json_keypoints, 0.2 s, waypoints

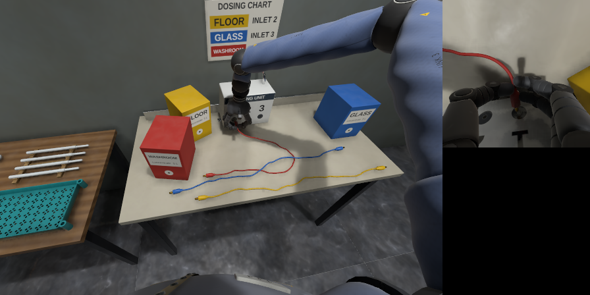R 846 -76 49, 6 2 -100, 4 100 2, 2, tips 0 -15 158, 15 4 161, -15 15 161. Base. Head 0 48. Camera 136 -4 687, 66 1 -75, 1 -100 0
{"arm": {"points": [838.2, -78.5, 169.1, 845.2, -86.9, 49.1, 846.1, -65.2, 49.6], "thumb": [0.0, -14.9, 158.4], "index": [15.2, 3.6, 160.9], "middle": [-15.2, 15.1, 161.4]}, "base": [0.0, 0.0, 0.000], "head": [0.007, 0.841]}

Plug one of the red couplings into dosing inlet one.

{"arm": {"points": [842.2, -76.6, 168.7, 846.3, -84.9, 48.7, 846.4, -64.9, 48.9], "thumb": [0.0, -5.7, 153.3], "index": [15.2, -3.6, 156.5], "middle": [-15.2, 5.6, 156.9]}, "base": [0.1, 0.2, 0.000], "head": [0.008, 0.839]}
